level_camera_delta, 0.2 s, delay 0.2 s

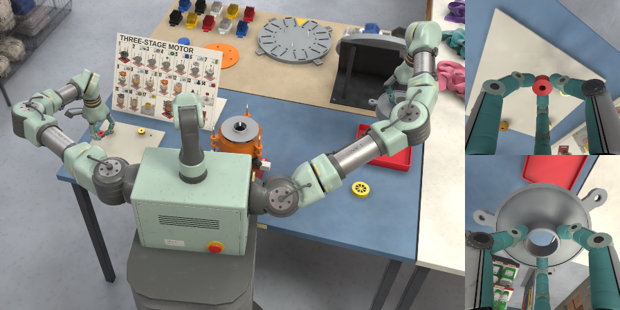R 514 1065 1200, 0 100 0, 91 0 -42, 43, tips 0 -30 145, 25 14 145, -26 15 145. L -484 1354 1358, 0 100 0, -71 0 70, 22, tips 0 19 146, 17 -10 145, -16 -9 146. Base. Camera 2211, 0 74 68, 100 0 0

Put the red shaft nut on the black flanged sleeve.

R501500500500500500485t499536480i462478472m543471462 L602440473499486500485t500488494i483510490m518510490 B500500500
